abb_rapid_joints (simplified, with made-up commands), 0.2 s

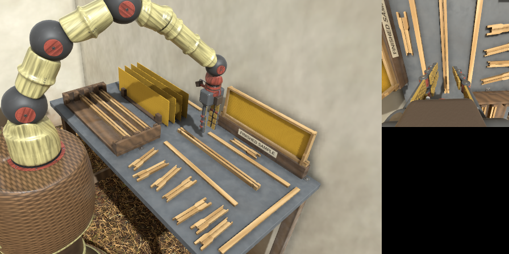R joints 24 29 26 75 0 51 72, 637 -268 131, 0 0 -100, -99 11 0, 41. Torso joints 268. Base. Camera -273 -904 895, 64 51 -58, 66 -74 8
MoveAbsJ [24.1,28.5,26.0,74.7,0.3,50.7,71.7], v10, fine, tool0;
g_MoveTo 41.4;
Set_torso [267.9];
Set_base [0.0,0.0,0.0];

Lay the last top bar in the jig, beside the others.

MoveAbsJ [27.6,33.0,26.5,71.9,0.3,48.3,68.2], v400, fine, tool0;
